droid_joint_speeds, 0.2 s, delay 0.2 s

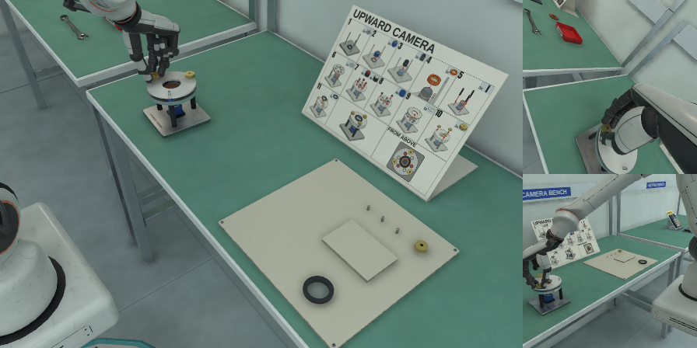R joints -39 19 106 -27 23 24, 568 399 122, 0 -1 -100, 89 45 -1, 16, tips 21 47 177, 34 83 178, 9 85 178, -14 61 79, -31 59 73. Torso joints 503. Camera 101 -565 720, 48 56 -68, 76 -65 0

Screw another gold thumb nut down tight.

[-0.30, 0.16, -0.25, -0.95, 1.04, 1.50, 0.99, 0.000, 0.000, 0.000, 0.000, 0.000, 0.000, 0.000, 0.000, 0.000, 0.000, 0.000, 0.000, 0.000, 0.000, 0.000, 0.000]
